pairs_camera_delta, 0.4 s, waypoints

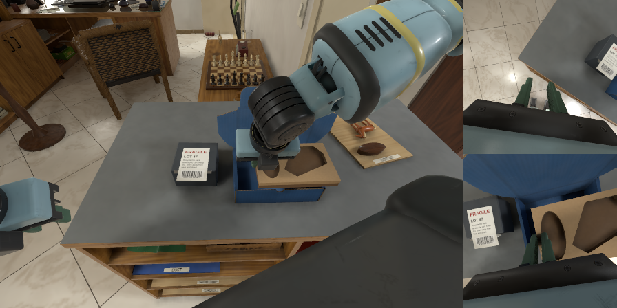R 63 18 476, -2 36 93, 100 -3 3, 8. L -288 104 324, -16 36 92, 92 -28 27, 30. Base. Head -24 47. Camera 1364, 0 -68 -73

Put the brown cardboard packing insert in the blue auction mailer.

R: position x=-9 y=+11 z=+10 rotation rx=+0.0 ry=-0.1 rz=-0.1 grip=-8 | L: position x=+0 y=+0 z=+0 | base forward=+0 left=+0 turn_left=+0.0 | head pan=-0.2 tilt=-0.1
